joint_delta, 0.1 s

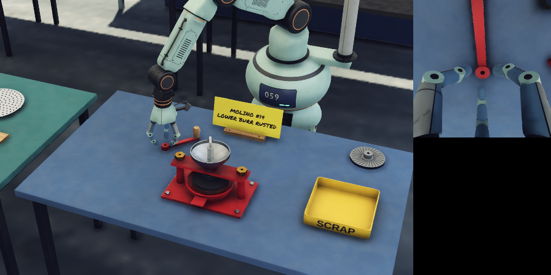R joints 32 52 89 5 35 -51, 457 -303 819, -1 0 -100, 97 26 -1, 42, tips 0 -29 146, 25 15 146, -25 14 146. Torso joints 308. Base. Camera 2041 475 2047, -77 -30 -57, -36 93 0

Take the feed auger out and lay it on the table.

R498450511496538530501t500500500i501500500m500500500 B500500500
